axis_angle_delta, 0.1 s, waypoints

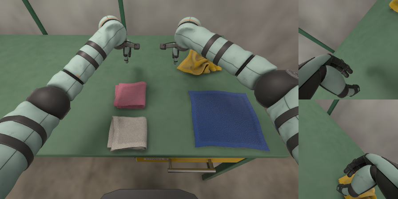R 693 -118 920, 0 0 -100, 100 -7 0, 28, tips 13 19 104, 18 60 105, 4 59 105. L 703 100 919, 0 1 -100, -100 7 0, 29, tips 13 -19 104, 18 -60 105, 4 -60 105. Base. Head 0 45. Camera 151 0 1341, 60 0 -80, 0 -100 0

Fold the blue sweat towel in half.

right position: 0.0 0.1 0.0; rotation: 0.01 0.46 0.89 0.6; thumb: 0.0 0.0 0.0; index: 0.0 -0.1 0.0; middle: 0.0 0.0 0.0
left position: 0.0 0.1 0.0; rotation: -0.61 -0.65 -0.46 0.3; gripper: 2.8; thumb: 0.0 0.0 0.0; index: 0.0 0.1 0.0; middle: 0.0 0.0 0.0
base: -0.1 -0.1 0.0
head: 0.0 0.2
